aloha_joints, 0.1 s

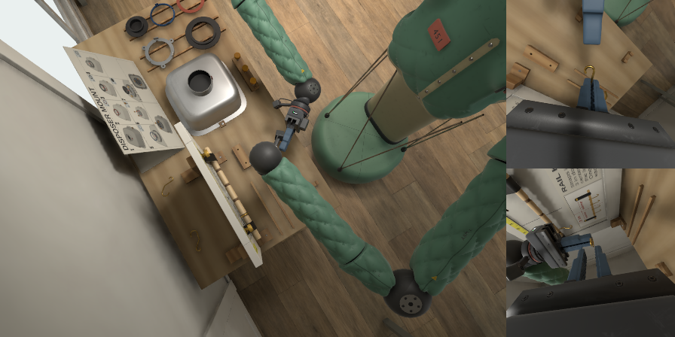R joints 71 47 -125 132 -53 -64 32, 566 -52 178, 81 58 -8, -15 6 -99, 17. L joints 65 28 -81 109 76 -99 104, 629 -8 180, -15 6 -99, -40 91 12, 3. Torso joints 782. Base. Camera 769 112 1261, -7 -14 -99, -86 51 -1
[1.134, 0.489, -1.412, 1.911, 1.323, -1.729, 1.812, 0.03, 1.241, 0.821, -2.179, 2.297, -0.918, -1.110, 0.555, 0.16, 0.782, 0.000, 0.000, 0.000]

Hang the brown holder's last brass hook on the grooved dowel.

[1.134, 0.490, -1.412, 1.911, 1.323, -1.729, 1.812, 0.00, 1.241, 0.815, -2.174, 2.291, -0.912, -1.109, 0.556, 0.16, 0.782, 0.000, 0.000, 0.000]
